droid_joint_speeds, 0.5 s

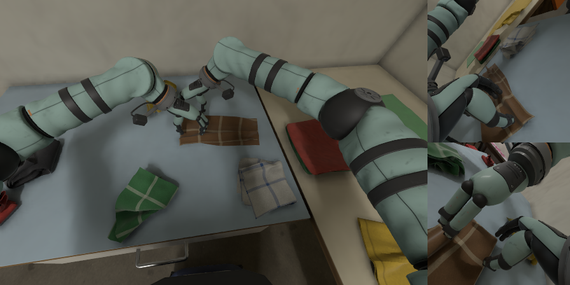R joints 95 32 -68 58 130 -72 -29, 635 17 163, 0 2 -100, 6 100 2, 45, tips 12 10 105, 18 68 105, 4 69 105. L joints 83 44 -57 88 120 -75 -17, 555 21 162, 0 -3 -100, 3 100 -3, 45, tips 12 -10 104, 18 -68 105, 3 -68 105. Torso joints 128. Base. Head -5 38. Camera 228 -7 567, 57 -7 -82, -8 -100 3

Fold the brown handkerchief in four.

[-0.07, -0.06, 0.01, -0.07, -0.04, 0.03, -0.10, 0.43, 0.000, 0.000, 0.000, 0.000, 0.000, 0.000, 0.000, 0.000, 0.000, -0.07, -0.05, -0.02, -0.06, -0.05, 0.02, -0.09, 0.44, 0.000, 0.000, 0.000, 0.000, 0.000, 0.000, 0.000, 0.000, 0.000, 0.000, 0.000, 0.000, 0.000, 0.00, 0.00]
